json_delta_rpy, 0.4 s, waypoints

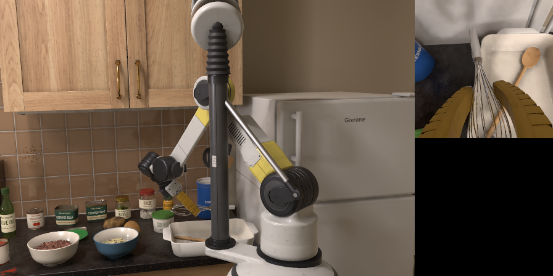R 265 487 111, 52 -36 -77, -56 -83 1, 36. Camera -989 -427 625, 82 55 -15, 56 -83 -2

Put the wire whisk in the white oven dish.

{"arm": {"position": {"x": -25.8, "y": -28.0, "z": -34.4}, "rotation": {"roll": 2.4, "pitch": -0.7, "yaw": 1.6}, "grip": 0.00}}
